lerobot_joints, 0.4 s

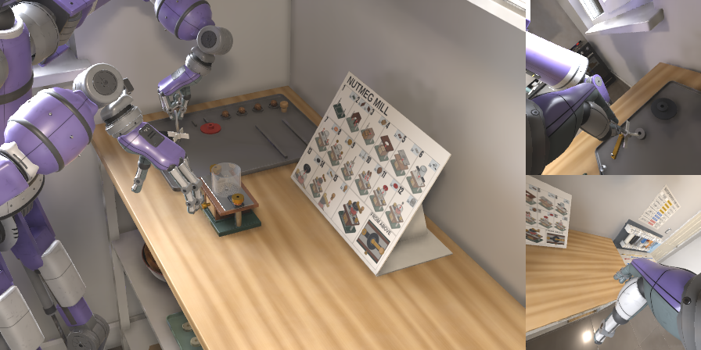R joints 89 50 -61 124 -122 95 -116, 457 -154 315, 0 0 -100, 100 0 0, 96, tips 15 -12 123, 21 106 124, 4 106 125, -13 107 122. L joints 68 96 -81 112 112 -90 -134, 185 409 135, 0 0 -100, 82 57 0, 0, tips 15 -36 124, 16 -54 126, 6 -45 63, -10 -43 56. Torso joints 517. Base. Camera 1050 -1220 1120, -31 79 -54, 93 36 0
{"right_j1.pos": 88.8, "right_j2.pos": 50.3, "right_j3.pos": -61.1, "right_j4.pos": 123.8, "right_j5.pos": -122.5, "right_j6.pos": 95.4, "right_j7.pos": -116.5, "right_grip.pos": 100, "right_thumb_x.pos": 14.9, "right_thumb_y.pos": -12.1, "right_thumb_z.pos": 123.1, "right_index_x.pos": 21.1, "right_index_y.pos": 105.7, "right_index_z.pos": 124.2, "right_middle_x.pos": 4.0, "right_middle_y.pos": 106.3, "right_middle_z.pos": 125.3, "right_ring_x.pos": -12.5, "right_ring_y.pos": 106.7, "right_ring_z.pos": 121.6, "left_j1.pos": 67.9, "left_j2.pos": 96.0, "left_j3.pos": -81.1, "left_j4.pos": 111.6, "left_j5.pos": 111.7, "left_j6.pos": -89.5, "left_j7.pos": -134.4, "left_grip.pos": 0, "left_thumb_x.pos": 14.8, "left_thumb_y.pos": -36.0, "left_thumb_z.pos": 124.5, "left_index_x.pos": 16.2, "left_index_y.pos": -53.9, "left_index_z.pos": 126.1, "left_middle_x.pos": 6.3, "left_middle_y.pos": -44.8, "left_middle_z.pos": 62.9, "left_ring_x.pos": -10.0, "left_ring_y.pos": -43.4, "left_ring_z.pos": 55.9, "t1.pos": 516.6, "forward.pos": 0.0, "left.pos": 0.0, "turn_left.pos": 0.0}

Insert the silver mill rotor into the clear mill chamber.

{"right_j1.pos": 88.8, "right_j2.pos": 50.4, "right_j3.pos": -61.1, "right_j4.pos": 123.8, "right_j5.pos": -122.5, "right_j6.pos": 95.4, "right_j7.pos": -116.5, "right_grip.pos": 100, "right_thumb_x.pos": 14.9, "right_thumb_y.pos": -12.0, "right_thumb_z.pos": 123.1, "right_index_x.pos": 21.1, "right_index_y.pos": 105.6, "right_index_z.pos": 124.3, "right_middle_x.pos": 3.9, "right_middle_y.pos": 106.3, "right_middle_z.pos": 125.3, "right_ring_x.pos": -12.6, "right_ring_y.pos": 106.7, "right_ring_z.pos": 121.6, "left_j1.pos": 71.4, "left_j2.pos": 89.6, "left_j3.pos": -74.9, "left_j4.pos": 109.6, "left_j5.pos": 121.6, "left_j6.pos": -82.8, "left_j7.pos": -105.6, "left_grip.pos": 0, "left_thumb_x.pos": 16.0, "left_thumb_y.pos": -45.0, "left_thumb_z.pos": 121.4, "left_index_x.pos": 17.5, "left_index_y.pos": -44.2, "left_index_z.pos": 122.8, "left_middle_x.pos": 6.3, "left_middle_y.pos": -44.9, "left_middle_z.pos": 62.8, "left_ring_x.pos": -10.0, "left_ring_y.pos": -43.0, "left_ring_z.pos": 55.8, "t1.pos": 516.6, "forward.pos": 0.0, "left.pos": -0.1, "turn_left.pos": 0.0}
